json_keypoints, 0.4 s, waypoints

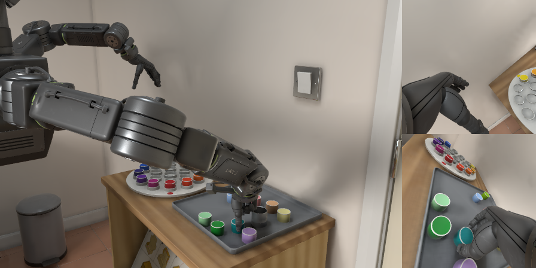R 482 -360 28, 0 0 -100, 64 77 0, 18, tips 13 17 104, 13 60 106, 5 37 61, -8 34 54, -18 33 49. L 535 215 304, 0 0 -100, -100 0 0, 81, tips 13 10 103, 18 -89 104, 3 -90 105, -11 -90 102, -24 -88 86. Base. Camera -52 -960 481, 55 79 -27, 82 -58 -1
{"right": {"points": [482.8, -360.0, 147.8, 470.1, -374.6, 27.9, 494.7, -345.2, 27.8], "thumb": [13.0, 17.4, 104.4], "index": [13.1, 59.9, 105.6], "middle": [4.9, 36.8, 61.1], "ring": [-8.0, 33.8, 54.5], "little": [-17.6, 32.6, 49.3]}, "left": {"points": [535.8, 214.8, 423.7, 485.2, 214.9, 303.8, 585.8, 214.9, 303.5], "thumb": [12.6, 10.3, 103.3], "index": [17.7, -89.0, 104.3], "middle": [3.3, -89.5, 105.2], "ring": [-10.5, -90.1, 102.1], "little": [-23.6, -87.9, 85.7]}, "base": [0.0, 0.0, 0.000]}

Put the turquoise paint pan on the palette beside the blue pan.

{"right": {"points": [484.6, -339.8, 178.1, 476.9, -348.4, 58.1, 491.3, -330.9, 58.1], "thumb": [12.9, 30.9, 102.3], "index": [13.8, 46.6, 102.5], "middle": [4.9, 36.9, 56.9], "ring": [-7.9, 33.8, 51.3], "little": [-16.7, 32.6, 46.2]}, "left": {"points": [535.5, 214.6, 423.8, 485.1, 214.7, 303.8, 585.7, 214.7, 303.7]}, "base": [-0.2, -0.2, 0.000]}
